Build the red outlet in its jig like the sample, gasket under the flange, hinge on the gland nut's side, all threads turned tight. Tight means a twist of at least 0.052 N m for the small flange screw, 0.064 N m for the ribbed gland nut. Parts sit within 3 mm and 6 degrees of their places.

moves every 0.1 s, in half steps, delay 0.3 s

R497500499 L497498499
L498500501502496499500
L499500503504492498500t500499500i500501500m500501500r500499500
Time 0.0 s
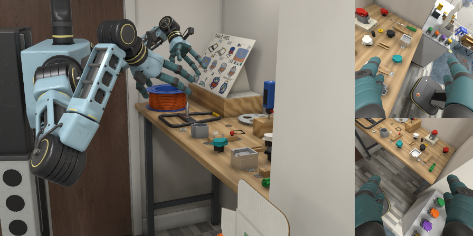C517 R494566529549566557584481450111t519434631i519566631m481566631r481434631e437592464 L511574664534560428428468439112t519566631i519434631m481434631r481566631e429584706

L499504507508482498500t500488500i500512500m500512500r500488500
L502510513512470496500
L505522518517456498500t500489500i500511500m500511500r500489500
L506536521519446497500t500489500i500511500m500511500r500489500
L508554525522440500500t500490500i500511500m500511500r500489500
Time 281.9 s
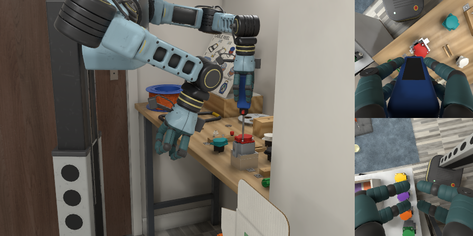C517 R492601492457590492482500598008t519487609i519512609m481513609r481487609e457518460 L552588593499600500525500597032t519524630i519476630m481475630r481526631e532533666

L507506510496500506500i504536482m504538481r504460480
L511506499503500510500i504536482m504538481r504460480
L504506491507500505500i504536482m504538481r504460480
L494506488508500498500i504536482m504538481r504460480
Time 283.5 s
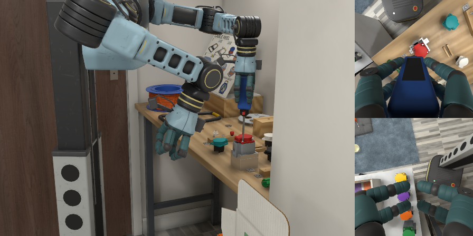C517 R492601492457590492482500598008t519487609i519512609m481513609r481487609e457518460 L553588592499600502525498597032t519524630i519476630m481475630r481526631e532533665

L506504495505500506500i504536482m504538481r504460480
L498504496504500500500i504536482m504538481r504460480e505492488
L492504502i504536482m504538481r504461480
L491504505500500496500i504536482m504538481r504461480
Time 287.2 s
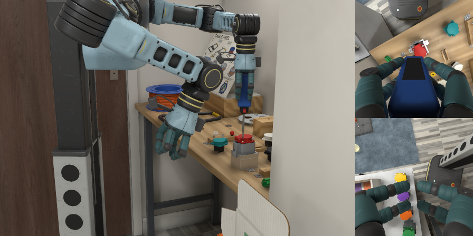C517 R492601492457590492482500598008t519487609i519512609m481513609r481487609e457518460 L553586593499600500512500599032t519524631i519476630m481475630r481526631e532532666

L539498536499514498500i504536482m504538480r504461480
L531500529i504536482m504538480r504461480
L516502519499506498500i504536482m504538480r504461480
Li504536482m504538480r504461480
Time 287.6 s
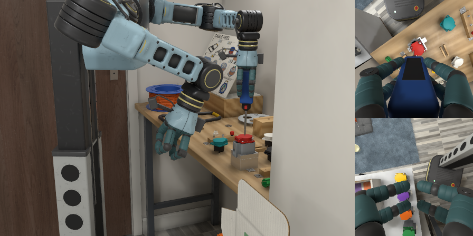C517 R492601492457590492482500598008t519487609i519512609m481513609r481487609e457518460 L556584595499600501521500598032t518524630i519476630m481475630r481526631e531531668

Li504536482m504538480r504461480
Li504536482m504538480r504461480
Li504536482m504538480r504461480
L499496503i504536482m504538480r504461480
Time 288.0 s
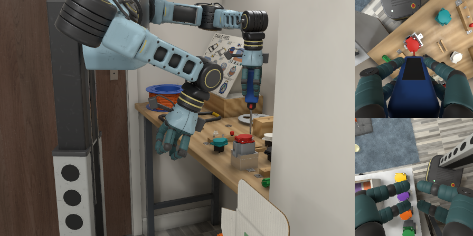C517 R492601492457590492482500598008t519487609i519512609m481513609r481487609e457518460 L560585599499600500525500597032t518524630i519476630m481475630r481526631e531531670

Li504536482m504538480r504461480
L500496500i504536482m504538480r504461480
L502498495i504536482m504538480r504461480
L505498488i504536482m504538480r504461480
L508502485i504536482m504538480r504461480
L507502487i504536482m504538480r504461480
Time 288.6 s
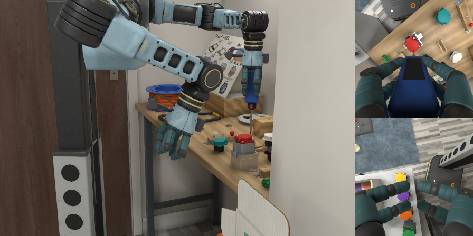C517 R492601492457590492482500598008t519487609i519512609m481513609r481487609e457518460 L560585599499600500525500597032t518524630i519476630m481475630r481526631e531531670

L504504491i504536482m504538480r504461480
L501504497t500477491i504536482m504538480r504461480
Li504536482m504538480r504461480
Li504536482m504538480r504461480
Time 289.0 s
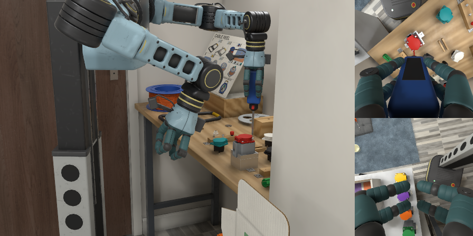C517 R492601492457590492482500598008t519487609i519512609m481513609r481487609e457518460 L561585597499600500525500597032t518524630i519476630m481475630r481526631e532531667

Li504536482m504538480r504461480
Li504536482m504538480r504461480
Li504536482m504538480r504461480
Li504536482m504538480r504461480
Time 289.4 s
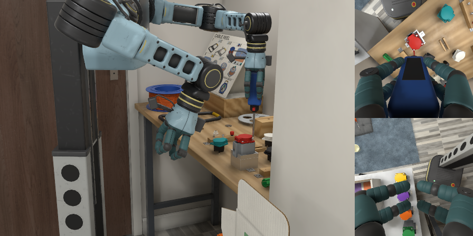C517 R492601492457590492482500598008t519487609i519512609m481513609r481487609e457518460 L562586596499600500525500597032t519524630i519476630m481475630r481526631e532531667

Li504536482m504538480r504461480
L496500502i504536482m504538480r504461480
L496502502i504536482m504538480r504461480
L496506502i504536482m504538480r504461480
L497506504i504536482m504538480r504461480
Li504536482m504538480r504461480
L497506504i504536482m504538480r504461480
Li504536482m504538480r504461480
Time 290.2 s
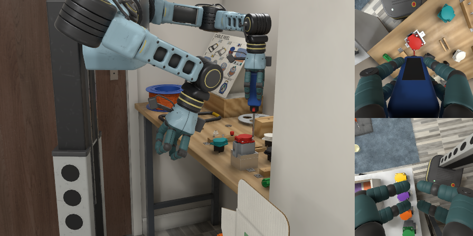C517 R492601492457590492482500598008t519487609i519512609m481513609r481487609e457518460 L562587596499600500525500597032t519524630i519476630m481475630r481526631e532531667

Li504536482m504538480r504461480
Li504536482m504538480r504461480
Li504536482m504538480r504461480
Li504536482m504538480r504461480
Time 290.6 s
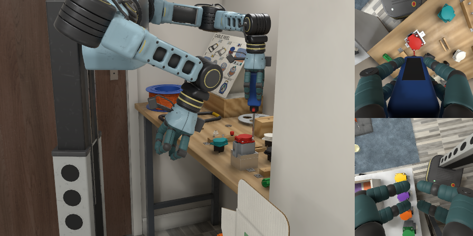C517 R491601492457590492482500598008t519487609i519512609m481513609r481487609e457518460 L561587596500600500525500597032t519524630i519476630m481475630r481526631e532532667

Li504536482m504538480r504461480
Li504536482m504538480r504461480
Li504536482m504538480r504461480
Li504536482m504538480r504461480
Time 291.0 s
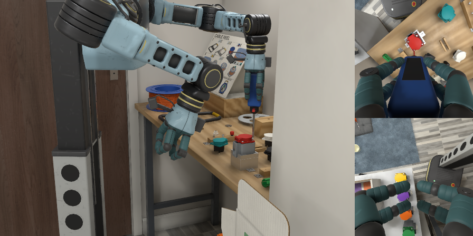C517 R492601492457590492482500598008t519487609i519512609m481513609r481487609e457518460 L561587596500600500525500597032t519524630i519476630m481475630r481526631e532532667

Li504536482m504538480r504461480
Li504536482m504538480r504461480
Li504536482m504538480r504461480
Li504536482m504538480r504461480
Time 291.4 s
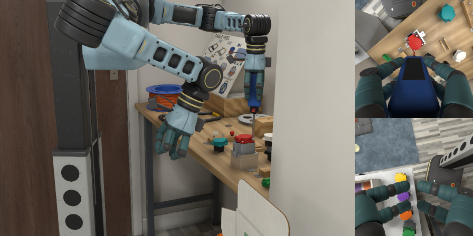C517 R492601492457590492482500598008t519487609i519512609m481513609r481487609e457518460 L561587596500600500525500597032t519524630i519476630m481475630r481526631e532532667

Li504536482m504538480r504461480
L498502501i504536482m504538480r504461480
Li504536482m504538480r504461480
L498504501i504536482m504538480r504461480
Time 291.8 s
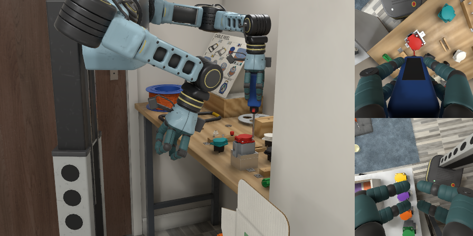C517 R492601492457590492482500598008t519487609i519512609m481513609r481487609e457518460 L561587596500600500525500597032t519524630i519476630m481475630r481526631e532532667

L497504504i504536482m504538480r504461480
Li504536482m504538480r504461480
Li504536482m504538480r504461480
L499504503i504536482m504538480r504461480
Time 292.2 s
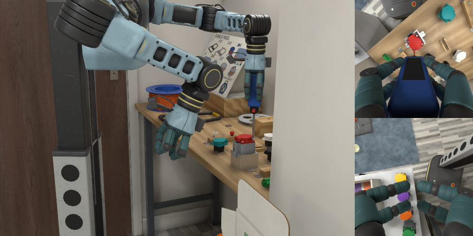C517 R492601492457590492482500598008t519487609i519512609m481513609r481487609e457518460 L561587596500600500525500597032t519524630i519476630m481475630r481526631e532532666

Li504536482m504538480r504461480
L500504500i504536482m504538480r504461480
L498504501i504536482m504538480r504461480
L496506502i504536482m504538480r504461480
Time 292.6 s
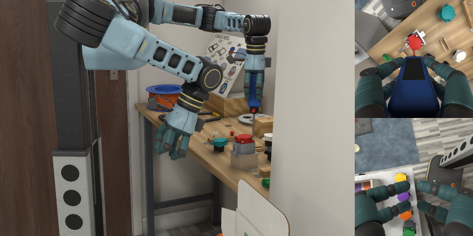C517 R492601492457590492482500598008t519487609i519512609m481513609r481487609e457518460 L561587596500600500525500597032t519524630i519476630m481475630r481526631e532532667

Li504536482m504538480r504461480
Li504536482m504538480r504461480
L497506504i504536482m504538481r504461481
L498506505i504536482m504538481r504461481
